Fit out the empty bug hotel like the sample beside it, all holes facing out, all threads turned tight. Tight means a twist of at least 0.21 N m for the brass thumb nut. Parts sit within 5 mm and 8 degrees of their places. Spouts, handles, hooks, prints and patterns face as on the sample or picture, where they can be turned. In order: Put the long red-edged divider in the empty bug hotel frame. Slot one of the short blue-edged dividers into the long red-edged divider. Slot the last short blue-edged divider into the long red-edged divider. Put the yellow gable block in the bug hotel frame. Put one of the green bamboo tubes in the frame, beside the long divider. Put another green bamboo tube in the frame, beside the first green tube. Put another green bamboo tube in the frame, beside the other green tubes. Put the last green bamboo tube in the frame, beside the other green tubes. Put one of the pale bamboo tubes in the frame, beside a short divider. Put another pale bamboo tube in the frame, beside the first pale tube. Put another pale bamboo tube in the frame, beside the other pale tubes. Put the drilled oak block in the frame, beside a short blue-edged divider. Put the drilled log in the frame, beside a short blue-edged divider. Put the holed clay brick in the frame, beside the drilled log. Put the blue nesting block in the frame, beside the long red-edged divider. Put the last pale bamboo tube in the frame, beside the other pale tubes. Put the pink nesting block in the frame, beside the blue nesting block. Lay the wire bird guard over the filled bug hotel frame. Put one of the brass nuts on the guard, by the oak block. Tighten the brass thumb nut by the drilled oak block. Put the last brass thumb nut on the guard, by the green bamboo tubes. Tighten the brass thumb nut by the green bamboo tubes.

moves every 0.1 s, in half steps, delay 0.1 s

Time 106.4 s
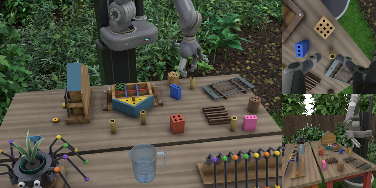C534 R556690583504600505567493574045t500465675i530624657m500533678r470623658e508545621

hold
hold
R499500498
hold
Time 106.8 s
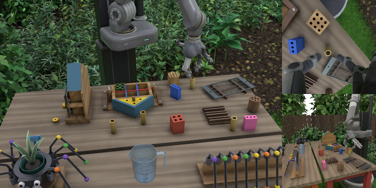C534 R559690583504600505567493574045t500465675i530624657m500533678r470623658e508545621

R500508500t500504500m500495500
R500522500
R500530500t500504500m500495500
R500530500t500504500m500495500
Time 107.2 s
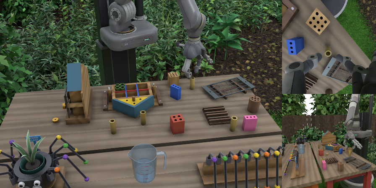C534 R559693583505600505567493574038t500468675i530624657m500529678r470623658e511547619

R500524500499498498500t500504500m500495500
R499518498t500504501m500495500
R499510498t500504501m500495500
Rt500504500m500495500
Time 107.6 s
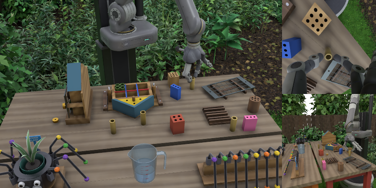C534 R559698583505600505566493575028t500472676i530624657m500523678r470623658e513549617

Rt500505500m500495500
Rt500506500m500495500
Rt500502499m500497499
Rt500504498i500497502m500492497r500499500
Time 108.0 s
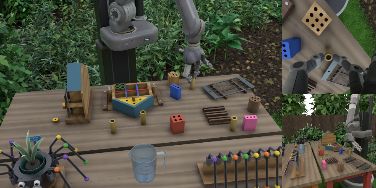C534 R559698583505600505566493575021t500476676i530624657m500520679r470623658e513549617

Rt500507497i500493506m500486494r500495504
R497492499t500509497i500493506m500485494r500492506
R494478499500502500500t500510497i500492506r500493505
R488466496500504500500i500492506r500496503
